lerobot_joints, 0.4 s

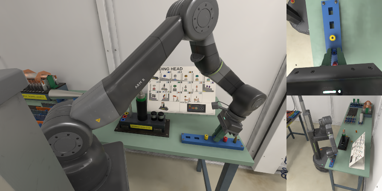R joints 82 63 64 11 70 -152, 118 -550 38, 14 30 -94, 91 -42 0, 15. Torso joints 495. Base. Camera -247 -154 504, 87 -16 -46, -22 -97 -6
{"j1.pos": 81.5, "j2.pos": 63.1, "j3.pos": 63.6, "j4.pos": 11.2, "j5.pos": 70.1, "j6.pos": -151.9, "grip.pos": 14, "t1.pos": 495.3, "forward.pos": 0.0, "left.pos": 0.0, "turn_left.pos": 0.0}

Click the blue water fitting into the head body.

{"j1.pos": 81.6, "j2.pos": 61.9, "j3.pos": 63.8, "j4.pos": 11.1, "j5.pos": 71.0, "j6.pos": -151.8, "grip.pos": 0, "t1.pos": 495.3, "forward.pos": 0.1, "left.pos": 0.1, "turn_left.pos": 0.0}
